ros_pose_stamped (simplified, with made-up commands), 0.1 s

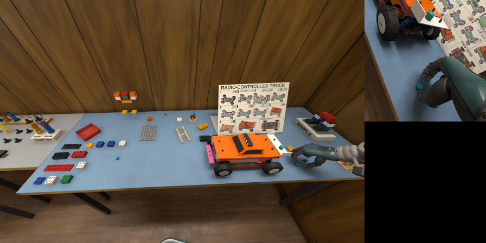R 546 -481 853, 2 3 -100, 63 78 4, 27, tips 15 26 124, 24 68 126, 7 68 125, -10 40 66, -22 39 60. Base. Camera 134 12 1396, 72 16 -67, 21 -98 0
pose: {position: {x: 0.5465, y: -0.4811, z: 0.8526}, orientation: {x: 0.332, y: 0.943, z: 0.018, w: 0.005}}
gripper: {position: 0.0265}
thumb: {thumb_x: 0.0148, thumb_y: 0.0263, thumb_z: 0.1240}
index: {index_x: 0.0239, index_y: 0.0678, index_z: 0.1256}
middle: {middle_x: 0.0065, middle_y: 0.0679, middle_z: 0.1252}
ring: {ring_x: -0.0103, ring_y: 0.0403, ring_z: 0.0660}
little: {little_x: -0.0216, little_y: 0.0391, little_z: 0.0596}
base: {forward: 0.0000, left: 0.0000, turn_left: 0.000}

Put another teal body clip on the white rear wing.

pose: {position: {x: 0.5464, y: -0.4818, z: 0.8398}, orientation: {x: 0.333, y: 0.943, z: 0.018, w: 0.005}}
gripper: {position: 0.0267}
thumb: {thumb_x: 0.0150, thumb_y: 0.0266, thumb_z: 0.1241}
index: {index_x: 0.0239, index_y: 0.0672, index_z: 0.1255}
middle: {middle_x: 0.0065, middle_y: 0.0672, middle_z: 0.1251}
ring: {ring_x: -0.0104, ring_y: 0.0405, ring_z: 0.0661}
little: {little_x: -0.0214, little_y: 0.0391, little_z: 0.0596}
base: {forward: 0.0000, left: -0.0001, turn_left: 0.000}
